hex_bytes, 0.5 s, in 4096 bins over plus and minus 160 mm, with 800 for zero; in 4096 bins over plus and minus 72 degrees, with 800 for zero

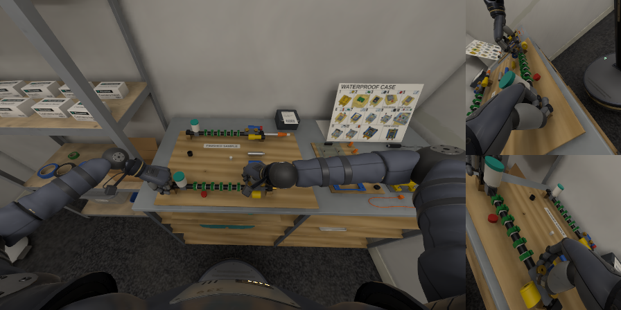R 69 547 310, 0 100 0, -49 0 87, 11, tips 13 34 124, 24 60 124, 6 61 125, -10 43 56, -22 42 51. L -276 590 305, 2 100 2, -100 2 3, 0, tips 35 -65 102, 20 -42 64, 6 -40 64, -10 -37 59, -22 -37 55. Base. Head 2 50. Camera 631, 0 76 64, 100 0 0

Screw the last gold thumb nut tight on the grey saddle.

7FD8097F97FE805CD9FF980C808800800800800800800800800800800800800800800800800800800800FFF800800800800800800800800800800800800800800800800800800800800
